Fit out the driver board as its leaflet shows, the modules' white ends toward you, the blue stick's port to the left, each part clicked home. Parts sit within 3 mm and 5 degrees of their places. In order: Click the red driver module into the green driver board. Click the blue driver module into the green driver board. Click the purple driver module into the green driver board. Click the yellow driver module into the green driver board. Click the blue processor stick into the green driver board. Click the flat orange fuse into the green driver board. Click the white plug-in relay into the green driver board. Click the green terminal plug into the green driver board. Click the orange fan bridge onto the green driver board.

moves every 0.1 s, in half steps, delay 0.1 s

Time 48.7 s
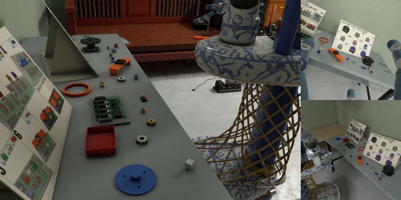C528 R557540564405508470471509595142t500418647i571541647m429541647e612457563

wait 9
R500502500501498498500
R501512506504494491500t500506500i495497500m505497500
R501524512509488479500t500512500i490494500m510494500
R500540518516478463500t500511500i490494500m510494500
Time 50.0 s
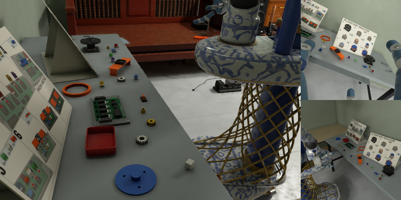C528 R558542565406512468468509594140t500422647i567539647m433539647e611457563

R500550525522472454500t500509499i491495499m509495499
R498552535527470448500t500506500i491495500m509495500
R498550544530472446500t500505500i490495500m510495500
R494544553537476446500t500506500i490494500m510494500
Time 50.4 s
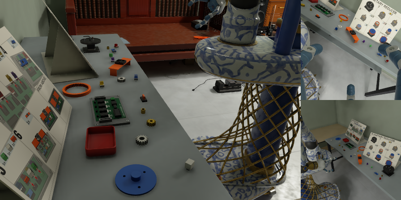C528 R558553571424547455453507588112t500434647i555532647m445532647e602453560

R490536562541478449500t500507500i490494500m510494500
R484526570544480452500t500508500i490494500m510494500
R472518572549480455500t500508500i490494500m510494500
R457512570554482460500t500508500i490494500m510494500
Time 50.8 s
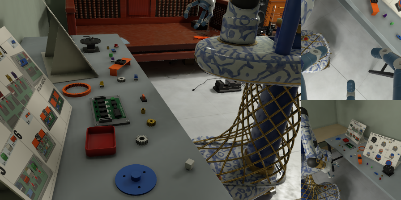C528 R556561585454581465441501581088t500443647i543525647m457525647e592449555

R442506565557482464500t500508500i490494500m510494500
R423502549559480472500t500508500i489494500m511494500
R407502530559478480500t500511500i489494500m511494500
R397504500553478491500t500512500i489494500m511494500
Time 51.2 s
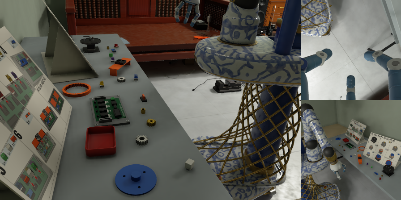C528 R543563598477597497428486568062t500453647i530518647m470518647e582446547

R397506475547476499500t500512500i495497500m505497500
R407510454538474505500t500512500i495497500m505497500
R419510445529476508500t500513500
R441510450518482508500t500508497i488493495m512493495
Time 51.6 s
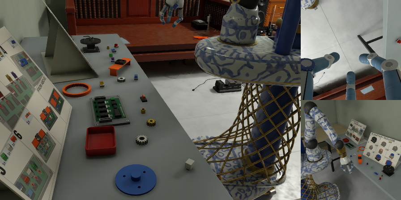C528 R522564593476594523418467547039t500469647i522513647m478513647e574445539

R461508464512486505500t500502500i499500500m501500500
R481504482t500503499i497498499m503498499
R494500493502498501500t500501501i505503502m495503502
hold
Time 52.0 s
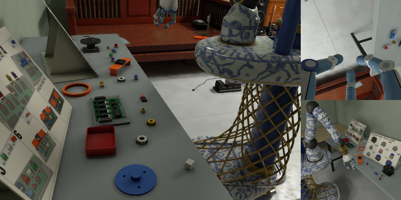C528 R515565587471592528416462538027t500475646i518510646m482510646e570445536

hold
hold
B507501500
B517501500
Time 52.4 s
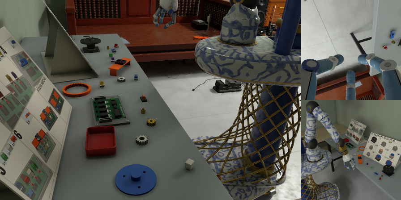C528 R515565587470591528416461538032t500476646i521512647m479512647e570445535

R496502499 B528502500
B533503500
B532503500
B526502500
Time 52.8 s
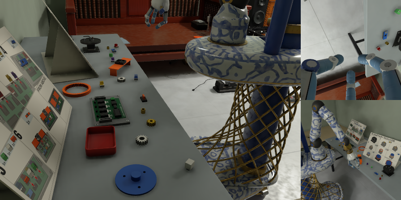C528 R503566586470591528416461538032t500476646i521512647m479512647e560445535

B516501500
hold
hold
hold
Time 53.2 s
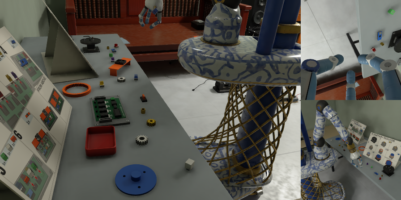C528 R497565586470591528416461538032t500476646i521512647m479512647e553445534

hold
hold
hold
R483510508499494496500
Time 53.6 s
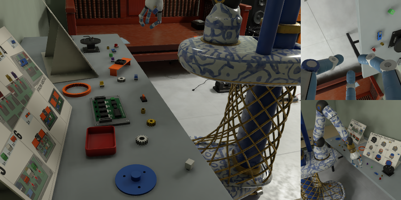C528 R497565586470591528416461538032t500476646i521512647m479512647e553445534

R463520519500486490500
R440534533498470482500
R426542542496456476500
R417548549495448472500
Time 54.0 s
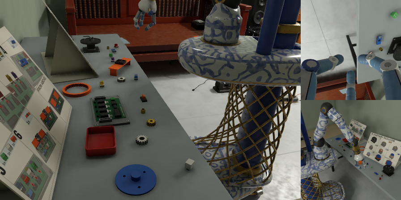C528 R488571590476594523408470525032t500476646i521512647m479512647e546448540

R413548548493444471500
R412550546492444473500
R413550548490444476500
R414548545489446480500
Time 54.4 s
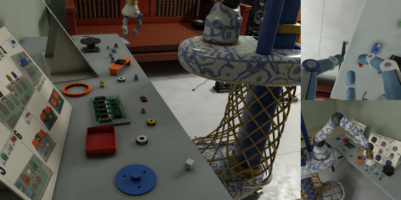C528 R471581600490599510401491487032t500476646i521512647m479512647e531465557

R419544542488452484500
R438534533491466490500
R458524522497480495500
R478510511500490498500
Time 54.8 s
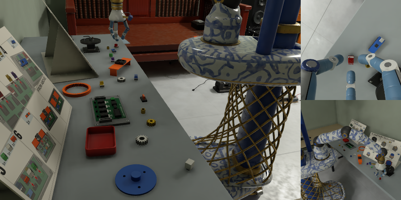C528 R457590608500600500409500459032t500476646i521512647m479512647e519488569

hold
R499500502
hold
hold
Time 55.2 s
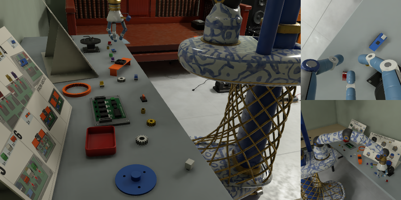C528 R455591609501600500410500456032t500476646i521512647m479512647e516494569

R500494502509502510500
R503488505517502521500
R506484507526504533500
R504486507533504544500
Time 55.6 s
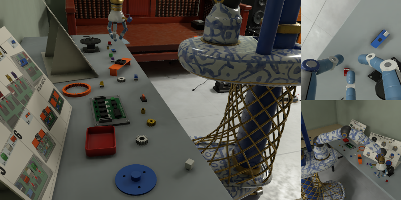C528 R455589610491599508410495457032t500476646i521512647m479512647e519488568

R505486505536504547500
R505486503535504545500
R503486503527504537500
R503488505519502526500
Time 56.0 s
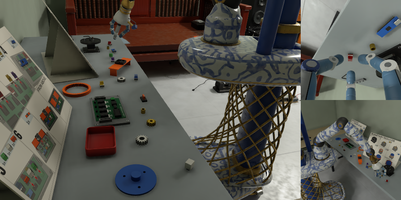C528 R455586611461587532413477456033t500476646i521512647m479512647e523473560

R503492505511500514500
hold
hold
hold
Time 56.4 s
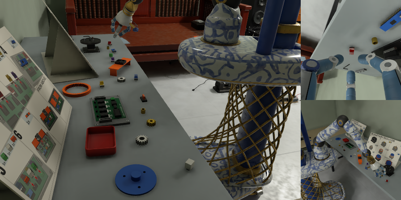C528 R455585612454580538415473455033t500476646i521512647m479512647e521471555

B503499500
B511495500
B521490500
B527487500
B525488500
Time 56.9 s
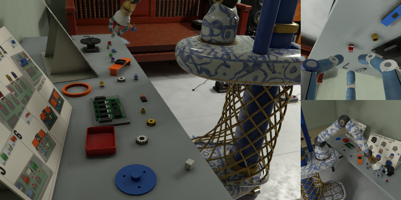C528 R450585614454580538415473455033t500476646i521512647m479512647e517471557

B517492500
hold
hold
hold
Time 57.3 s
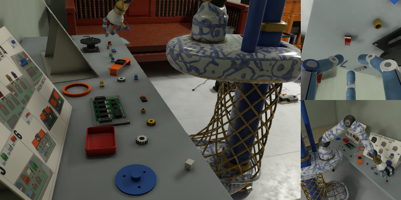C528 R443585618454581538415473455033t500476646i521512647m479512647e510471560

hold
R499506504492500492500
R498510509483502479500
R497514515472504468500
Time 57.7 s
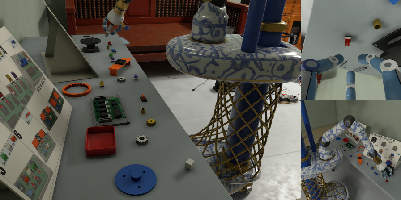C528 R443585618456582536414474455033t500476646i521512647m479512647e510471562

R495514514464504459500
R495512515461504456500
R495512514461504458500
R495514512469504466500
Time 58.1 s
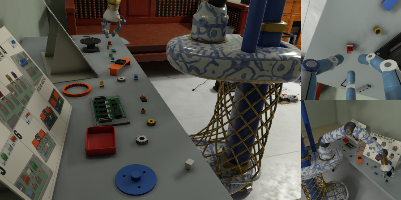C528 R443588621481597516408489462033t500476646i521512647m479512647e512483574

R496514507480502476500
R499508504491502488500
hold
hold
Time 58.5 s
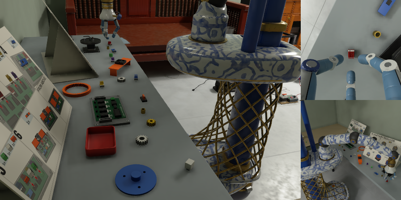C528 R443591622500600500406500465033t500476646i521512647m479512647e505499578

hold
R501518498500498498500
R503536495
R501540496
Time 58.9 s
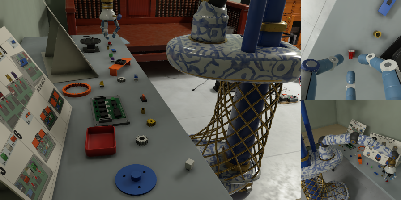C528 R443592622500600500406500465033t500476646i521512647m479512647e505500578

R501530498
R500518500
hold
hold
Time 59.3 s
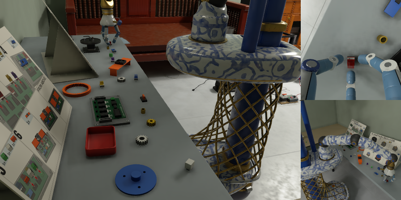C528 R443599621501600500406500465033t500476646i521512647m479512647e504504579

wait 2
Rt500502500i498498500m503498500
Rt500504500i496497500m504497500
Rt500504500i496497500m505497500
Rt500504500i495498500m505497500
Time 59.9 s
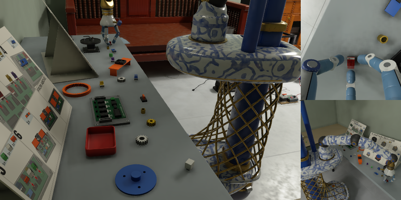C528 R443599622500600500406500465028t500477646i519511647m481511647e504504579

Rt500504500i495498500m505497500
Rt500504501i495498500m505497500
Rt500504501i495497500m505497500
Rt500505500i495497500m505497500
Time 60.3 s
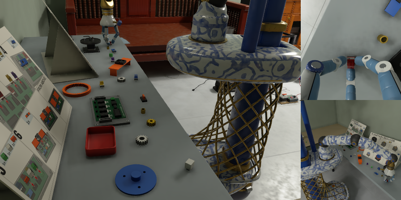C528 R443599622500600500406500465017t500483647i514508647m487508647e504504579

Rt500506500i495497500m505497500
Rt500503498i496498498m504498498
Rt500506497i492495495m508496495
Rt500507496i491494494m509495494
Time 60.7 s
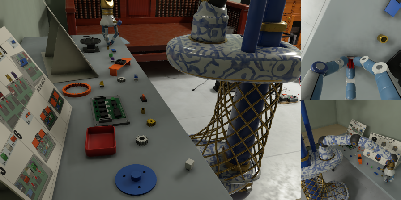C528 R443599622500600500406500465011t500485648i511507648m489506648e504504579

hold
hold
R500496500
R500486500
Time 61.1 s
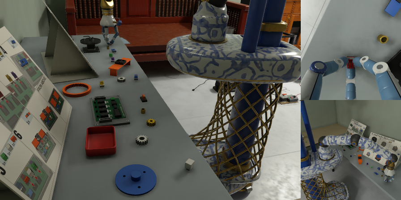C528 R443599622500600500406500465009t500486647i511507647m490505647e504504579

R500476500
R500472500
R500474498
R500484500
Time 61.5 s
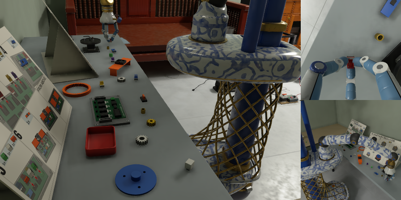C528 R443594622500600500406500465009t500486647i511507647m490505647e505501578

R500494500
hold
hold
R502486483500492498500
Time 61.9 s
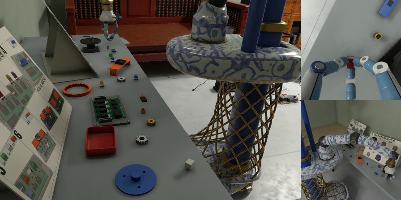C528 R443593621500600500406500465009t500486647i511507647m490505647e505500578

R506470464500486498500
R509460436500484500500
R512460413500484500500
R513462398498484500500
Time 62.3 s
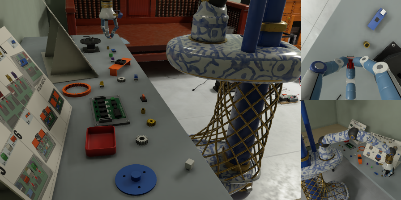C528 R444587612501600500410501456009t500486647i511507647m490505647e506491575

R511466392498484499500
R513472390498486499500
R513474390500488498500
R515474390498488499500
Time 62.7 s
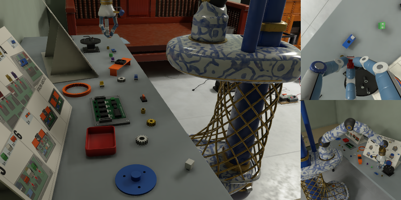C528 R447581589501600500415501447009t500486647i511507647m490505647e510475566

R513474390498486499500
R513474390498486499500
R512476388500486498500
R513478390500488498500
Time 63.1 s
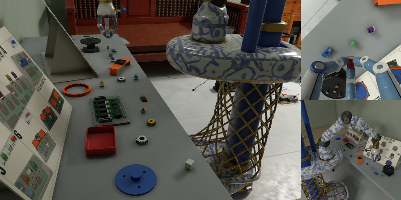C528 R450575566501600500421501439009t500486647i511507647m490505647e513465555

R513480390498486499500
R513484390498486499500
R512488388498486499500
R512494388498484499500
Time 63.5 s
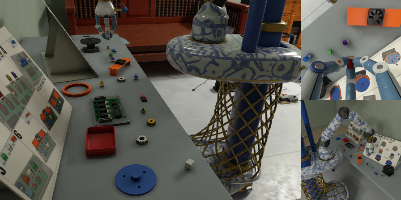C528 R453572543501600500428501431009t500486647i511507647m490505647e515458544

R513496390500484498500
R515498390500484498500i492493495m507496496
R514500388498484499500
R513504390498484500500e488502466
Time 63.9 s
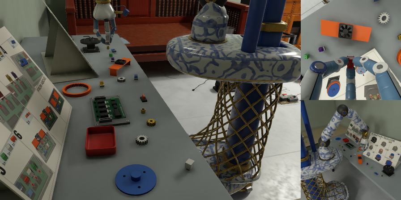C528 R456571519502600501436502423009t500486647i511506647m490505647e515456535

R513508390500484500500
R513512390500486498500
R512514388498486499500
R513518390498486500500
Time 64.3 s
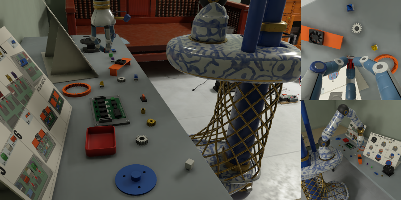C528 R459573496503600501445502417009t500486647i511506647m490505647e511457526

R513520392498486500500
R513522392498486500500
R513522392498486500500
R515524392500488500500
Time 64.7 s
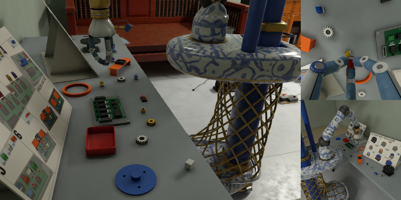C528 R462578473503600500454502411009t500486647i511506647m490505647e506461515

R513524392500488500500
R511524392498486500500
R514524394498486500500
R512524396498486500500
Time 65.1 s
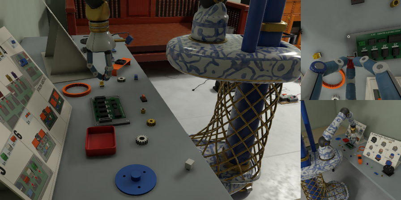C528 R465583450504600501462502407009t500486647i511506647m490505647e501468502

R512524403498484500500
R509526418498482500500
R509528436498482500500
R506530464498488500500
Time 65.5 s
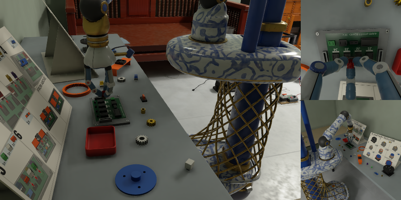C528 R467588430504600501474502404009t500486647i511506647m490505647e498478489

R501528487
R500518500
hold
R500500502499500502500
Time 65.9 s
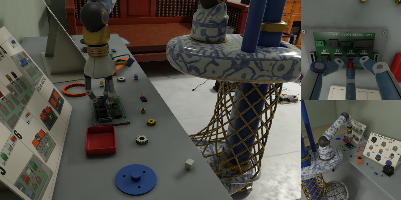C528 R467593427504600500477501403009t500486647i511506647m490505647e497483485

hold
hold
hold
R495500497500502500500
R493502496502504500500
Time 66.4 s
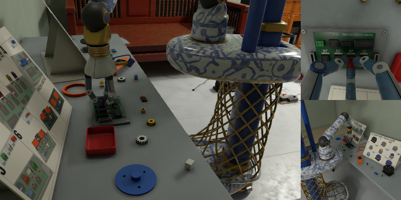C528 R467593428503600500477500403009t500486647i511506647m490505647e497482485

R491504496
R493504497502502500500
R496502499
R500500498500502500500
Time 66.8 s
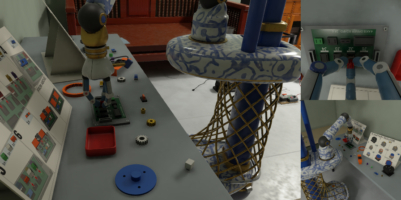C528 R466594427504600501475502403009t500486647i511506647m490505647e497484484

hold
hold
R500500500
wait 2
R500502500i491494494m506496496
R500504502
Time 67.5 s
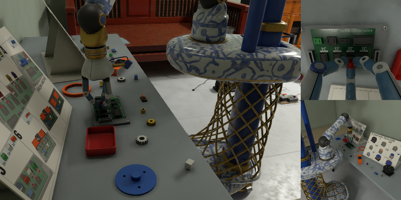C528 R466594427504600501474502403009t500486647i511506647m490505647e497484484

R500508502
R500508500
R500506500
hold
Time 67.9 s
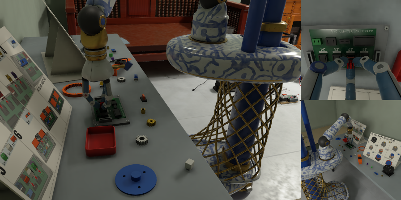C528 R466595427504600501474502403009t500486647i511506646m490505646e496485483

hold
R500504500500498500500
R500504500500496500500
R500504500500494500500i492494495m506497497
R502506500502496500500
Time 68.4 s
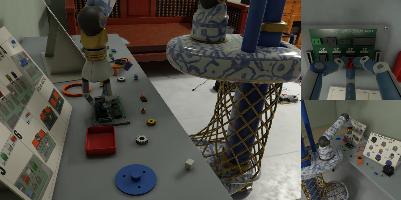C528 R466595427503600501476502403009t500486647i511506646m490505646e496485483

hold
R500504500500498500500
R500504500
hold
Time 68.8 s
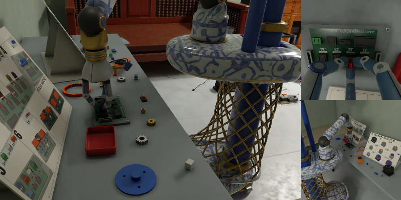C528 R466595427504600502478502403009t500486647i511507646m490505646e496486483

hold
R500506502499500502500
R500510502495500503500
R500514502
